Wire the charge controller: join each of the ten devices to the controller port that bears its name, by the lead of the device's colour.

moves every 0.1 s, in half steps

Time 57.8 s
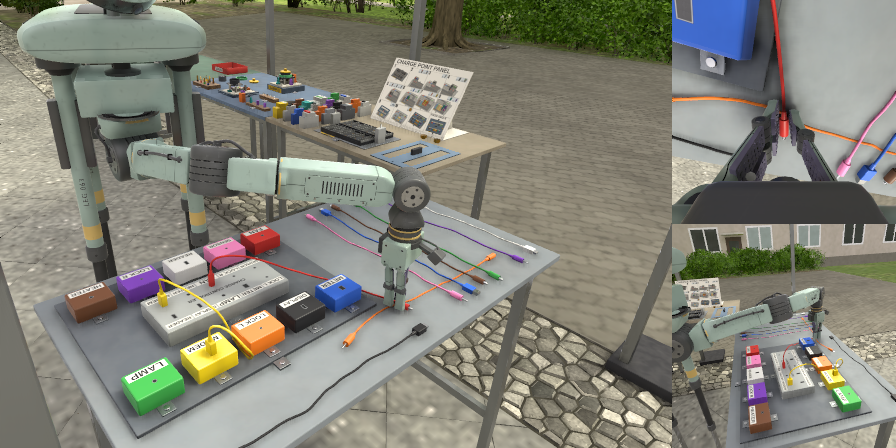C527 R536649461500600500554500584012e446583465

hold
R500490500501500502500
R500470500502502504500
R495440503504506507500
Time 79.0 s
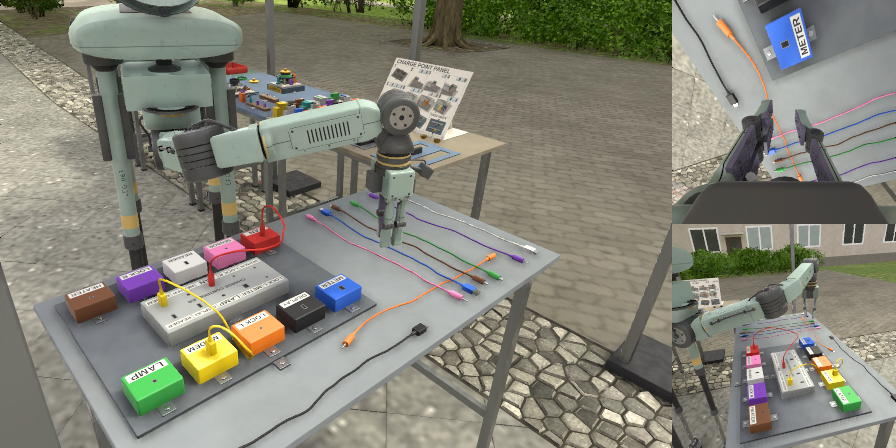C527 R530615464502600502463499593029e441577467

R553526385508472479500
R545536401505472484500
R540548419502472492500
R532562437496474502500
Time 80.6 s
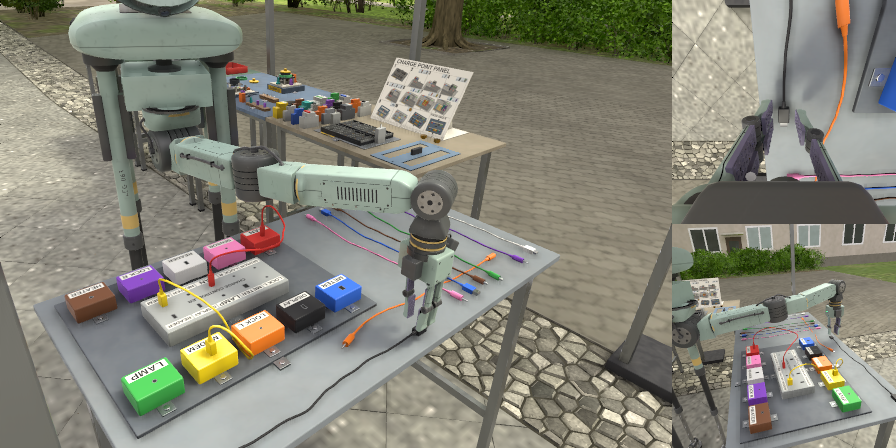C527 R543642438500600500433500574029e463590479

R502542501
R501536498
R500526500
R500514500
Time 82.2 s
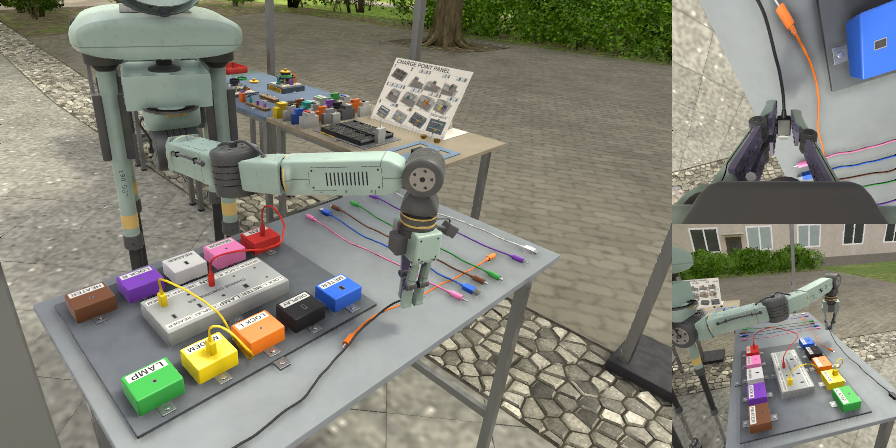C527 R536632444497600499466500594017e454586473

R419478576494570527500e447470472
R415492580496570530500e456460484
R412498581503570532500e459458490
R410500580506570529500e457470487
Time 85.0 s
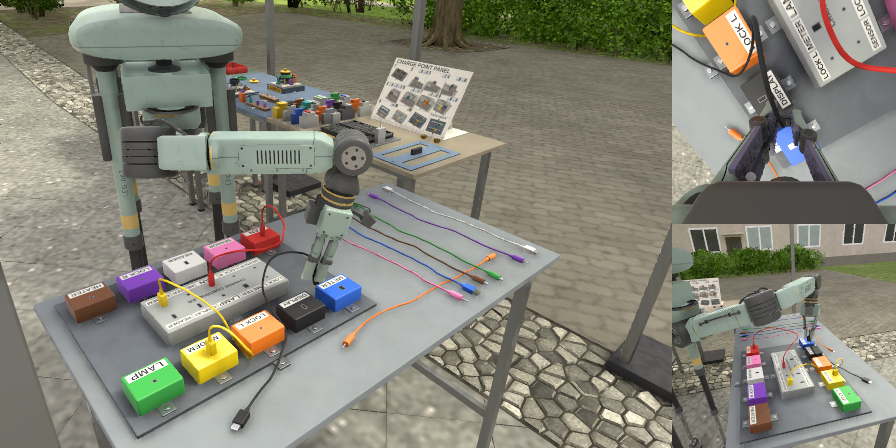C527 R492628452474596493474500597017e418574460

R473500443499428502500
R476504449499434502500
R484510468499452502500
R494514487499470502500
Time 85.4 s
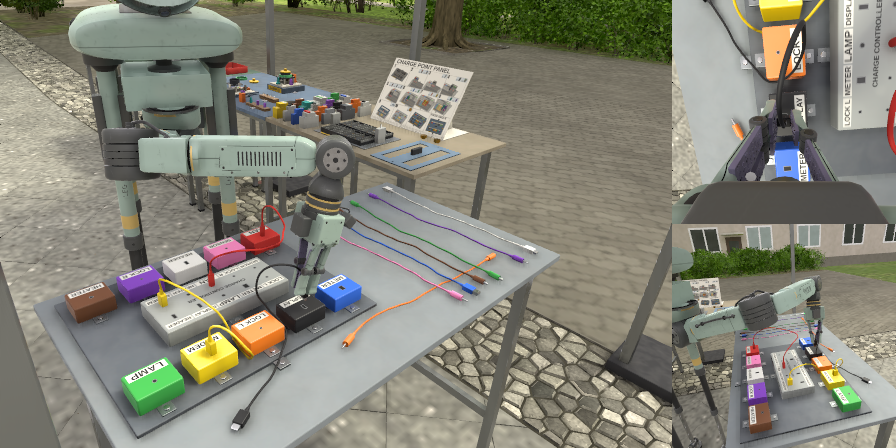C527 R487630443478596483438500578017e411574459

R499512495500484500500
R499508497500492500500
hold
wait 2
R502502501
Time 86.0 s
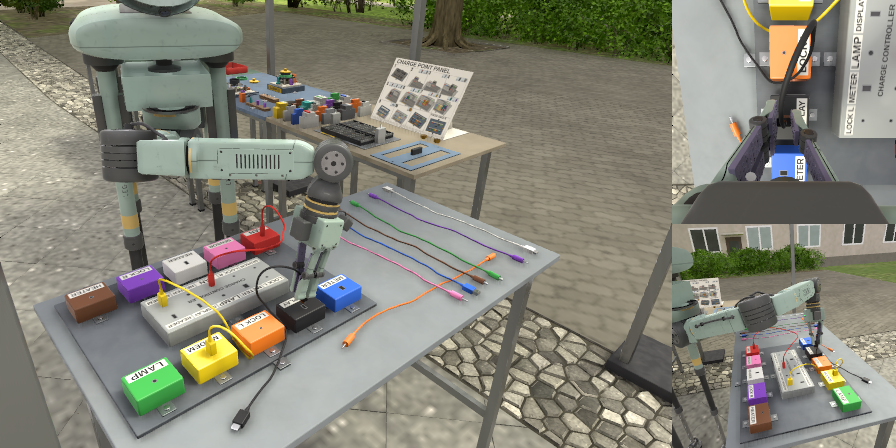C527 R487631443479596481433500574017e410575459

R502504501499500502500
R502506501495500504500
R503506502494500506500
R503508502
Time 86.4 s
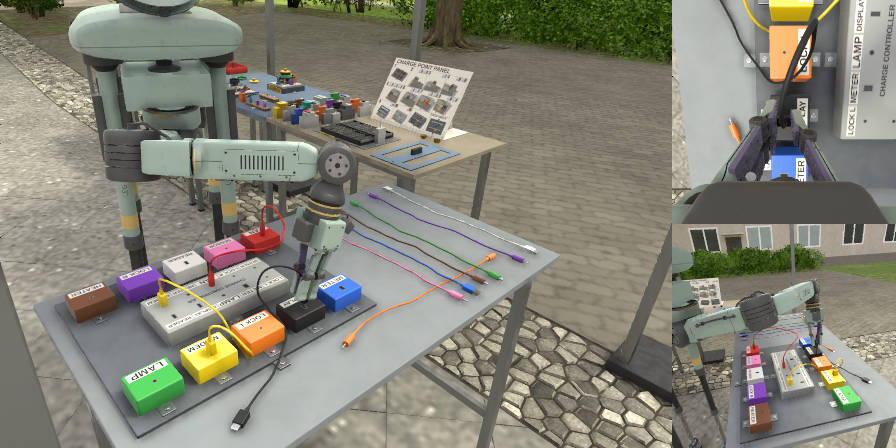C527 R488632443477595479433500574017e412575459

R502510501498500503500
R500510500
R500510500
R500514500
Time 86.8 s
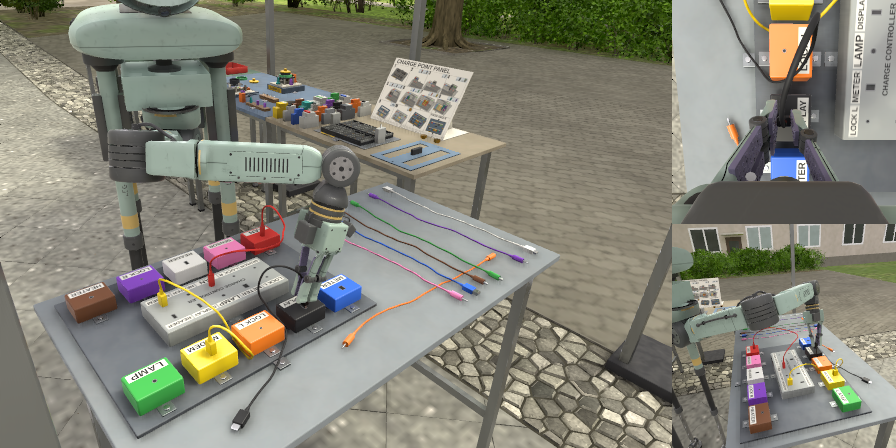C527 R488634443475594478433500574017e413575459

R500516500
R501520498
R501522498
R500524500
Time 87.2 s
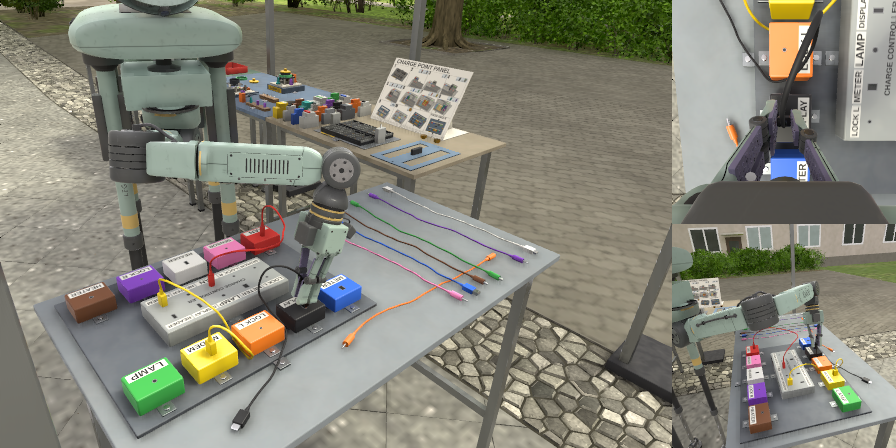C527 R488634443475594478433500574017e413576459

R500528500
R500530500
R501524498
R501528498
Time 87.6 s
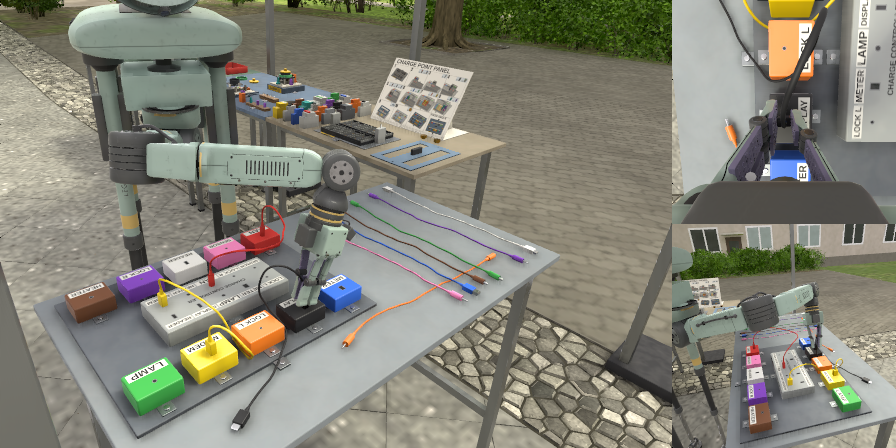C527 R488635443475594477433500574017e413576459

R499530497
R499532497
R502504497500500500500
R501504498
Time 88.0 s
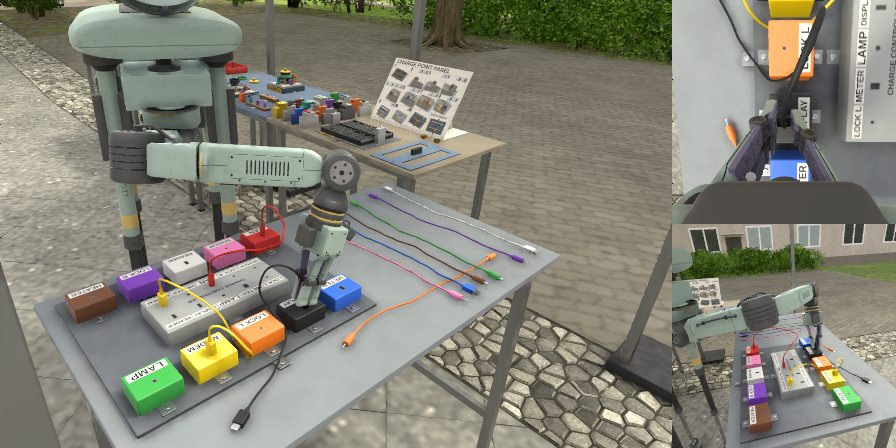C527 R488636443475594477433500574017e413576459

hold
R501504498501500498500
hold
hold
R499502497
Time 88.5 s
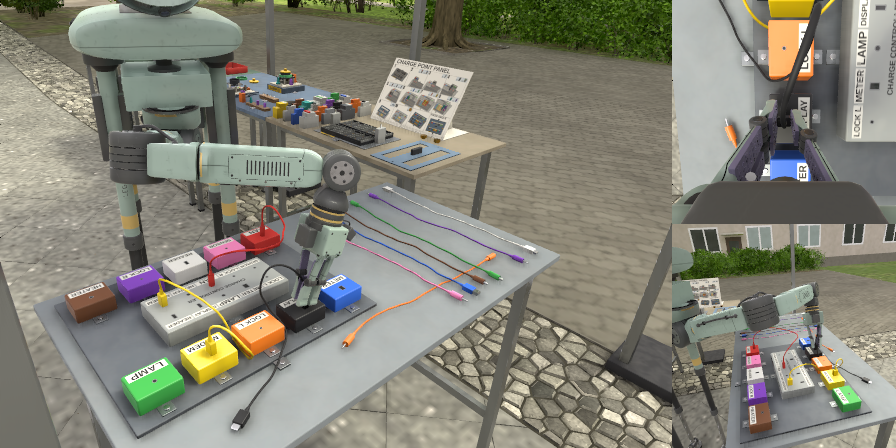C527 R488636443475594477433500575017e413576459

hold
hold
R500500500
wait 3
R500500500500500500510
hold
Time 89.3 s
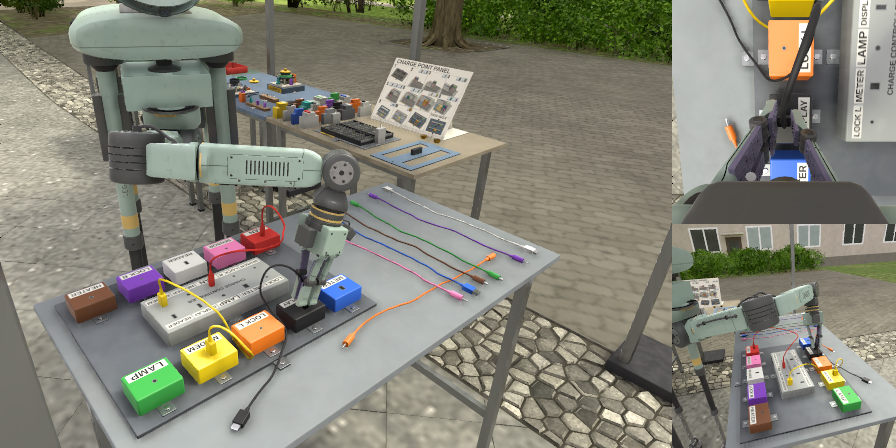C527 R488636443475594477433500575018e413576459

hold
hold
hold
hold
R502496501
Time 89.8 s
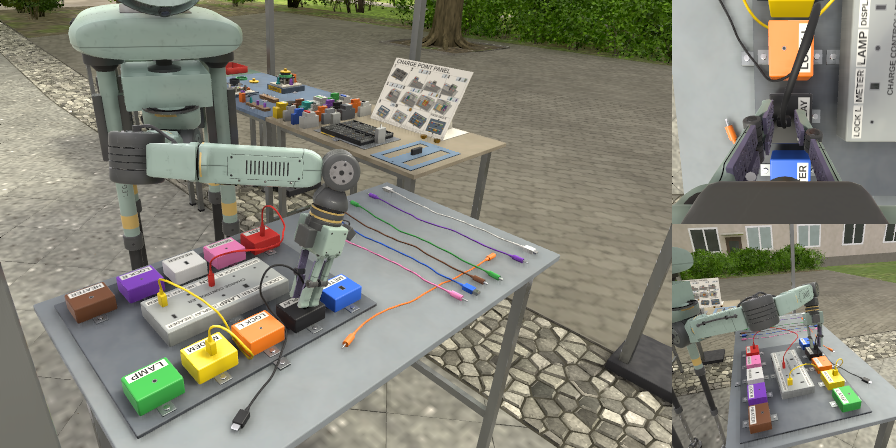C527 R488635443475594477433500575027e413576459

R505482503
R513462510503500499500
R523440520505500496500
R532426528507500492500
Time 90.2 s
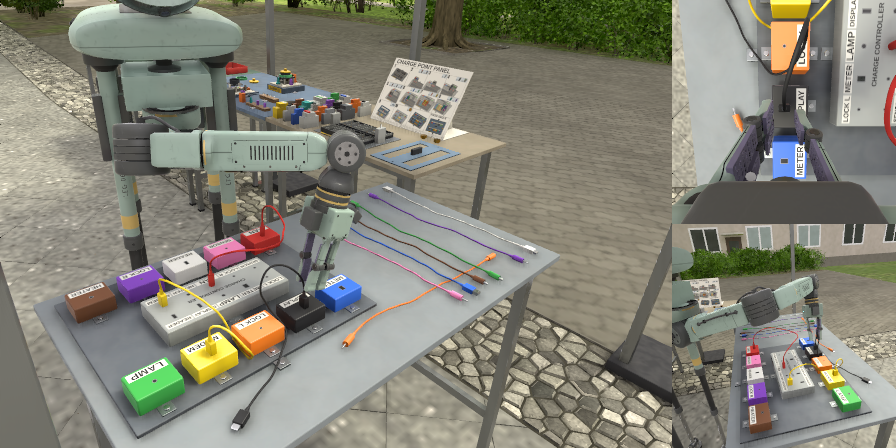C527 R492626446477595480433500575027e415572460

R540424535511500488500
R537422533516502479500
R518414513523510472500
R496416484524528470503
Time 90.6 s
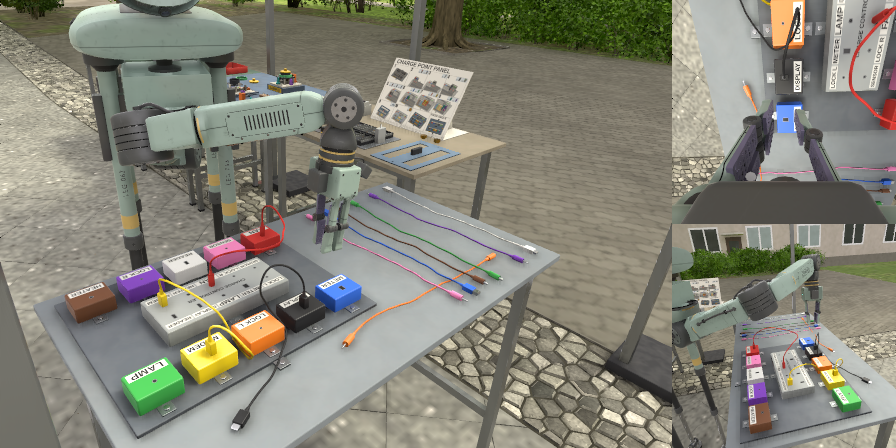C527 R498607451493600494438500578027e415568462

R478448457515550478500
R469478441506568490500
R464494435502578497500
R465500436501576498500
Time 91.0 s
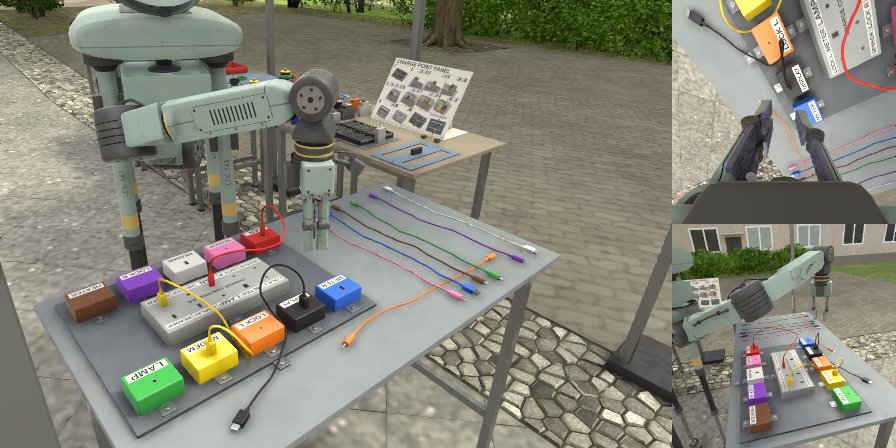C527 R491602439500600500483500599030e408566462

R466502434498578499500
R467502437498576499500
R469500438498574499500
R470500436498576499500
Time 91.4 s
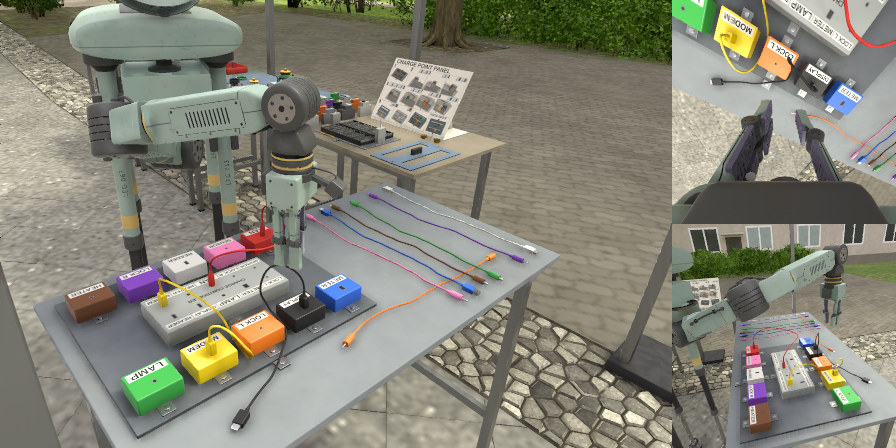C527 R484602425501600500539500592030e405565462

R471500437498574496500
R471500437498574496500
R471500437497576498500
R472502436494576499500
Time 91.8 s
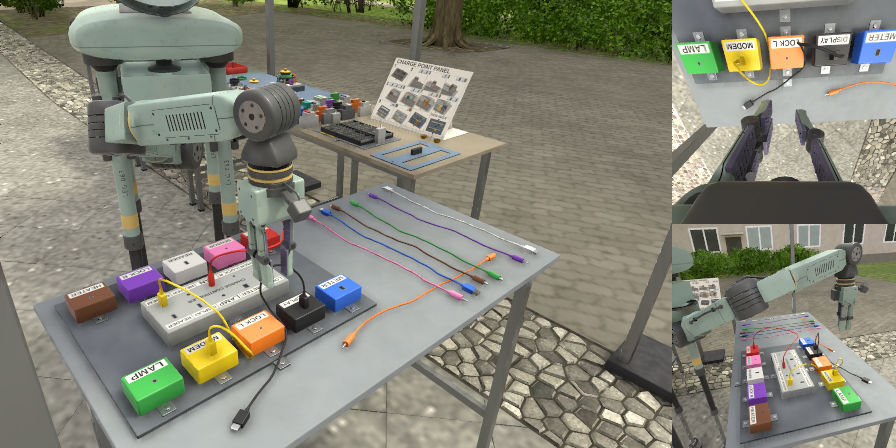C527 R478602411502600497583500556030e405564463

R473502434492576498500
R473500434492576498500
R475502435492574498500
R477514436494574499500
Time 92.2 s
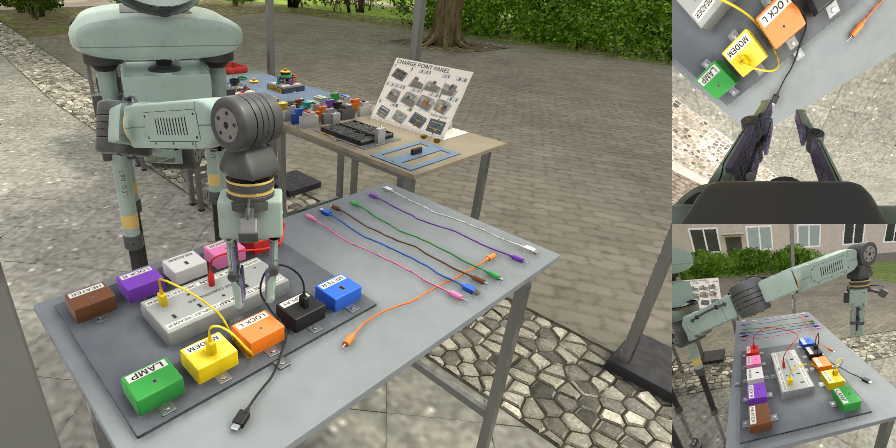C527 R472603397500600492600500504030e408564463

R477536436496572500500
R479564444499560502500
R488596465504536500500
R496612486508514498500
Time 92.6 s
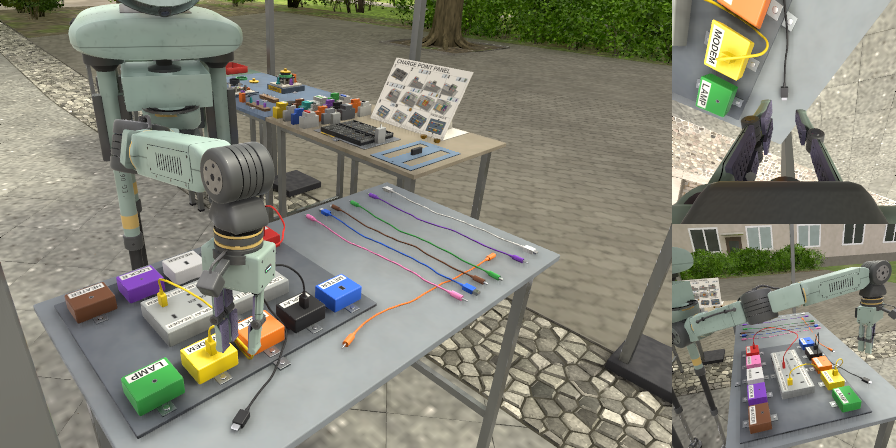C527 R469619387497600494594500467030e414572460

R498616496509504496500
R498598499509500496500
R500566500
R500536500
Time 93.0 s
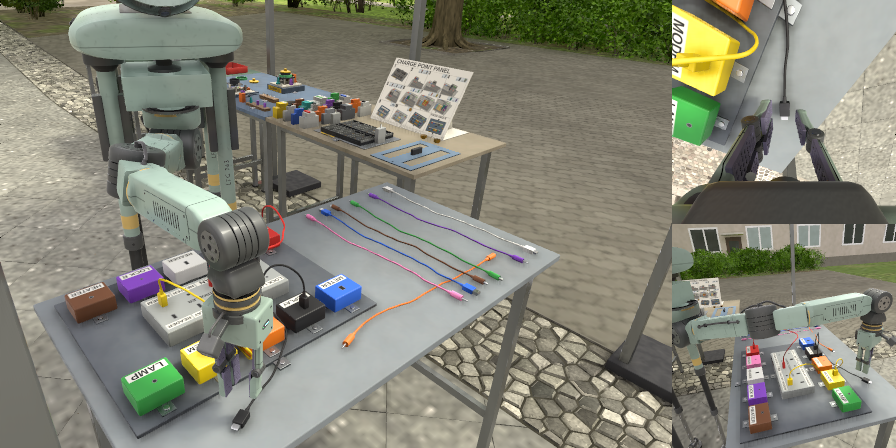C527 R469637387499600499594500467030e412582457

R500516500501498498500
hold
R502502501
hold
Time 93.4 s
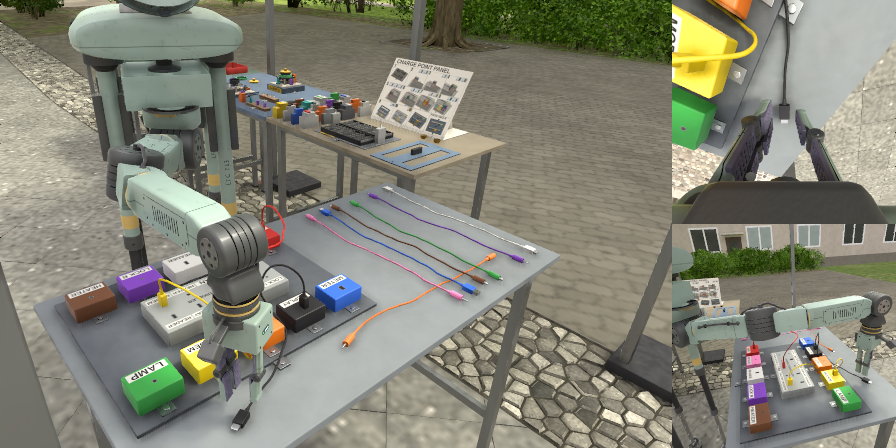C527 R469639387500600500595500467030e412583457

hold
hold
R500512500
R502524501
R502538501
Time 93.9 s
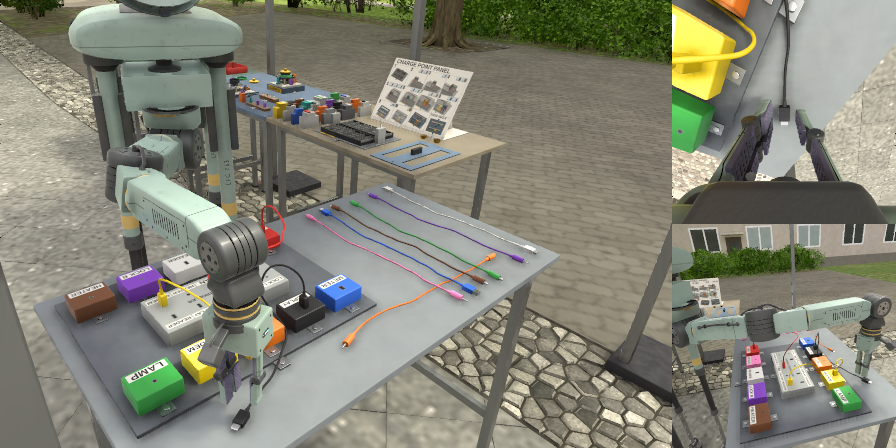C527 R469641387500600500595500467030e411584457

R502544501
R500540500
R500528500
R500514500
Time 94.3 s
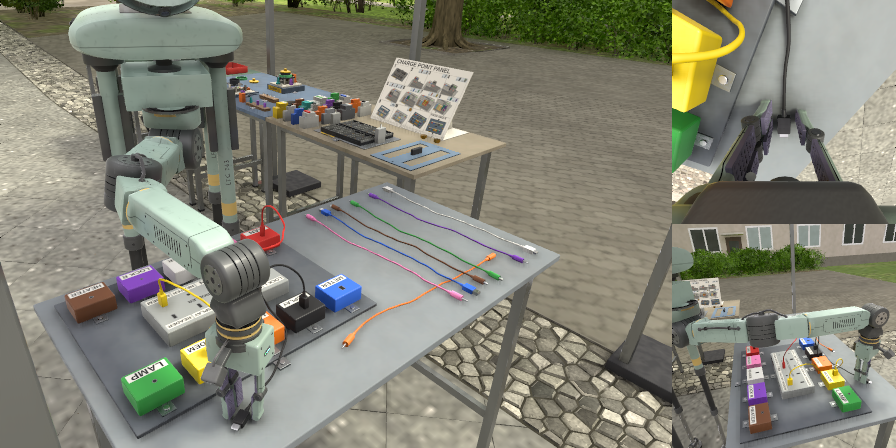C527 R469649387500600500594500467030e410588456

R500506500500500500485
hold
hold
hold
